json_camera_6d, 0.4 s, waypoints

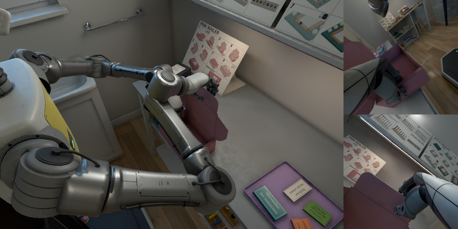R 131 -81 853, 42 46 78, 74 -67 -1, 26, tips 15 30 134, 25 72 135, 6 72 135, -11 73 131. L 10 24 1075, 7 70 71, -47 -61 64, 4, tips 16 -35 133, 25 -55 135, 6 -54 134, -11 -53 131. Base. Camera 1637, -7 -70 -71
{"right": {"position": [0.131, -0.081, 0.853], "rotation": [-0.519, -0.582, 0.626, 0.742, -0.670, -0.008], "gripper": 0.026, "thumb": [0.015, 0.030, 0.134], "index": [0.025, 0.072, 0.135], "middle": [0.006, 0.072, 0.135], "ring": [-0.011, 0.073, 0.131]}, "left": {"position": [0.010, 0.024, 1.075], "rotation": [-0.881, 0.376, -0.287, -0.468, -0.606, 0.644], "gripper": 0.004, "thumb": [0.016, -0.035, 0.133], "index": [0.025, -0.055, 0.135], "middle": [0.006, -0.054, 0.134], "ring": [-0.011, -0.053, 0.131]}, "base": [0.000, 0.000, 0.000]}

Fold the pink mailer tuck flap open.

{"right": {"position": [0.131, -0.081, 0.853], "rotation": [-0.519, -0.582, 0.626, 0.742, -0.670, -0.008], "gripper": 0.011, "thumb": [0.017, 0.039, 0.134], "index": [0.025, 0.064, 0.135], "middle": [0.006, 0.066, 0.135], "ring": [-0.011, 0.064, 0.131]}, "left": {"position": [0.010, 0.024, 1.075], "rotation": [-0.882, 0.375, -0.287, -0.467, -0.607, 0.643], "gripper": 0.000, "thumb": [0.009, -0.072, 0.116], "index": [0.020, -0.036, 0.125], "middle": [0.005, -0.045, 0.128], "ring": [-0.011, -0.047, 0.128]}, "base": [0.000, 0.000, 0.000]}
